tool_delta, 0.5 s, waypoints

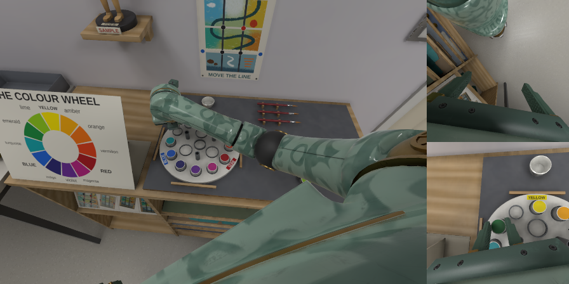R -137 530 458, -9 88 46, 99 1 16, 30. L -327 722 -56, -3 99 10, -77 4 -63, 110. Base. Head -30 55. Camera 1428, 0 82 57, 100 0 0

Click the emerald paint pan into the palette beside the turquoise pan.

R495502509500500500490 L501500499 B500500500 E500500
